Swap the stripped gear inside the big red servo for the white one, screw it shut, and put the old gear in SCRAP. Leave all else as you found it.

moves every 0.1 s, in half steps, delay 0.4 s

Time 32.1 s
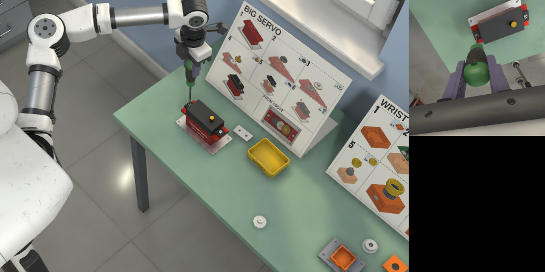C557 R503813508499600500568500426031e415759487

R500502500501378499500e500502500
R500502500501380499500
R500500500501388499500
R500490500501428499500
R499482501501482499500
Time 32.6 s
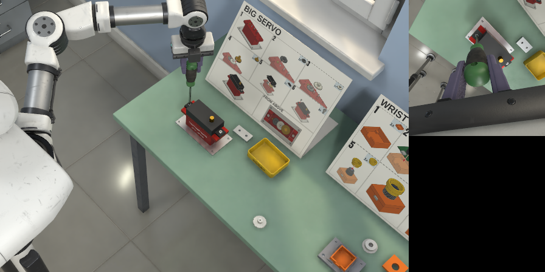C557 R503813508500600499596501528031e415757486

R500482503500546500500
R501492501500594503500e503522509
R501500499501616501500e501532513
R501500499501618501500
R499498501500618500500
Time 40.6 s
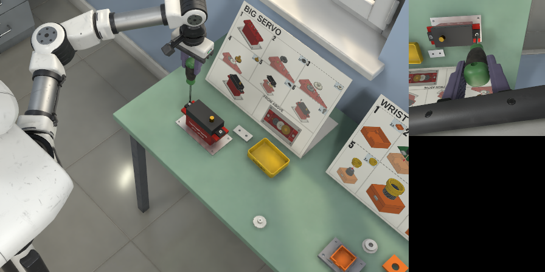C557 R503812508500600500420500560031e416771490

hold
R500502500500450500500
R503502500500400500500
R503502500500380500500
R501502501499380499500
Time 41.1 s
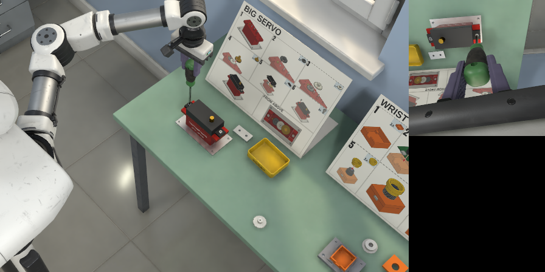C557 R502813508500600500420500560031e415772490

R500502500500380497500e496478496
R500502500500380497500
R501502501499380499500
R503502503499380499500
R503502497501380499500
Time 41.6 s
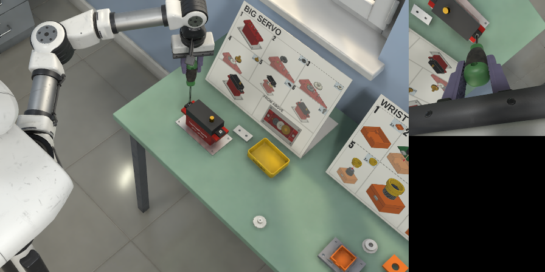C557 R503813508500600500404500474031e416769490

R501502499501380499500
R500502503500380497500
R501502501500378497500
R500502503500378497500
R503502500501380499500
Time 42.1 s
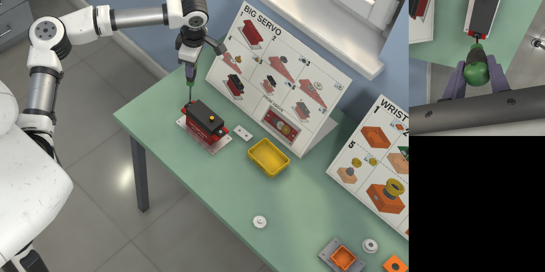C557 R503813507499600500481500402031e415764488

R501502501501380499500
R501502501501380499500e497484494
R497502500502380496500e493502501
R501502501501380499500
R501502501501380499500e497508503
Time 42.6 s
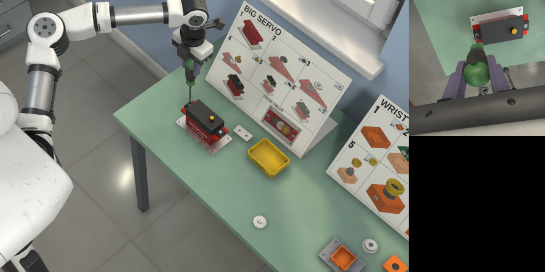C557 R503813508499600500580500440031e415758487

R501502501501380499500
R500502503501380499500e494492497
R500500503501388499500
R499490501501428499500
R500480500503482500500
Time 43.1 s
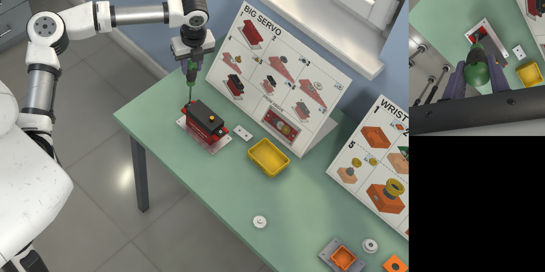C557 R503813508499600500589501545031e416757486

R500482500503546500500
R501492499501594501500
R499500501500614500500
R499500501500618500500
R500500500501620501500
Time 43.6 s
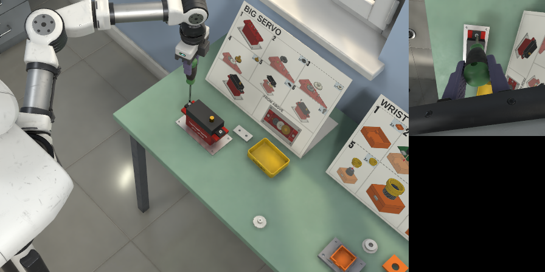C557 R503810508500600500549500587031e415753485

R501500499501620501500
R504500499500618503500
R503500500500618503500
R499500501500620500500
R499500499500620500500
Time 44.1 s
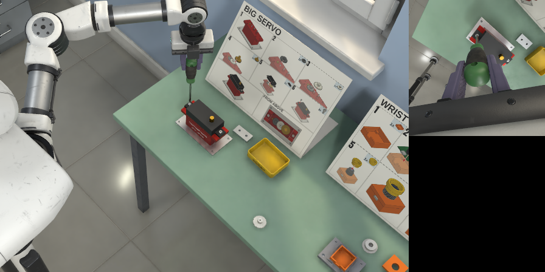C557 R502810508500600501600500499031e415758487

R499498499501620501500
R500500497501620501500
R503500500500618503500
R503500500500618503500
R499500499500620500500
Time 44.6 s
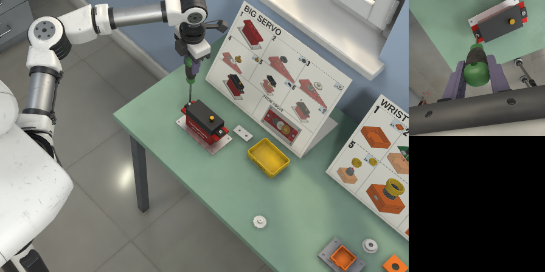C557 R503810508500600500544500410031e415764488

R497500500500620500500
R497498500501620501500
R503498500500620503500
R503500500500620503500e501500499
R499500499501618501500e497488497
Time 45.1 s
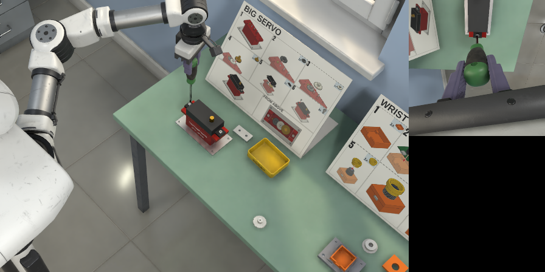C557 R503810508501600500440500420031e416768489

R497500500501618501500
R499500499501612501500
R500512500500572500500
R499520501
R499516501
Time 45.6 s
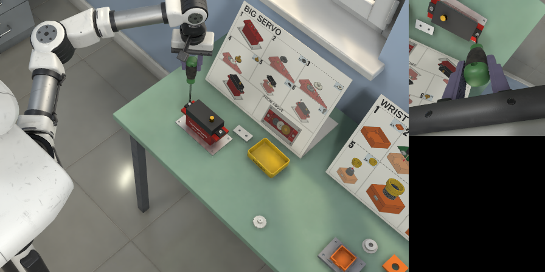C557 R502810508500600500402500518031e416769489

R500504500500500500500
hold
hold
R500502500500454500500
R503502500500408500500
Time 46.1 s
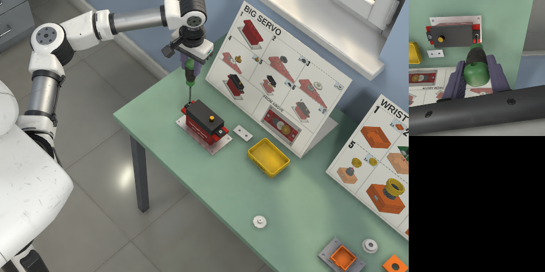C557 R502813508500600500418500557031e415771490

R503502500500390500500
R501502501499390499500
R499502499500390497500
R499502499500390497500
R501502501499390499500
R503502503499388499500
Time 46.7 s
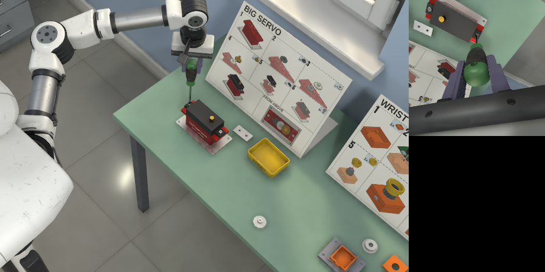C557 R503813508499600500400499497031e416769489

R500502500500388497500
R500502500500390497500
R500502500500390497500
R504502502500388500500
R503502500501388499500
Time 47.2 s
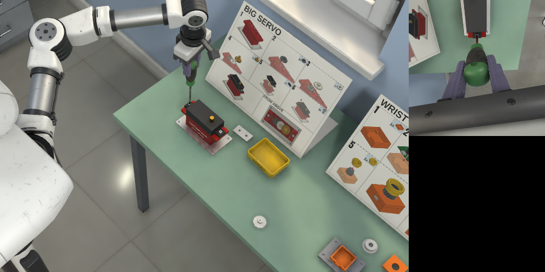C557 R503813508499600500451499413031e415765489

R503502500501390499500
R500502503500390497500
R500502503500390497500
R501502501501390499500e494492497
R500502500501396499500e496502501
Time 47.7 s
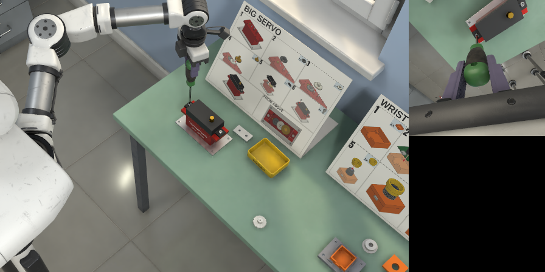C557 R503813508499600500549500413031e415760487

R500502500501434499500
R500502500501476499500
hold
hold
R503464503500506500500
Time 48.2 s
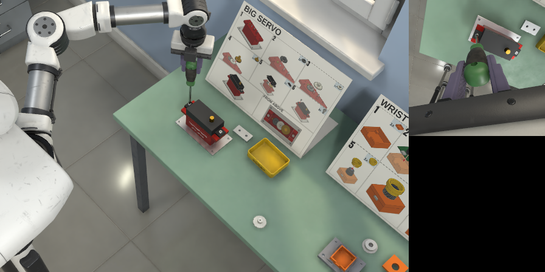C557 R503813508500600500600500491031e415757486

R506430500500518500500
R506436489501548499500
R515468483500576500500
R519492479501594501500
R522498477501602501500
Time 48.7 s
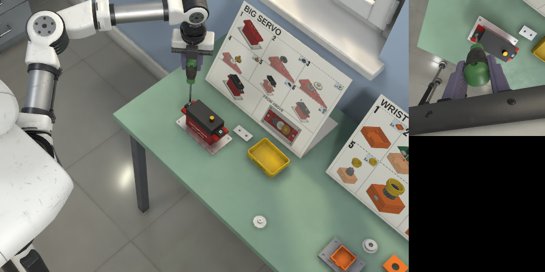C557 R503808508500600500600500492031e416756486

R521498475501604501500
R523498478499606501500
R523498481499606501500
R519498479500604500500
R520498478500604500500
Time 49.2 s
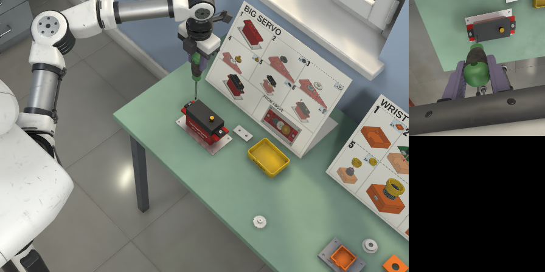C557 R507801503500600501566500425031e419756486

R521498475501604501500
R521500475501604501500
R519498479500606500500
R519496479500606500500
R522498477501604501500e524502496
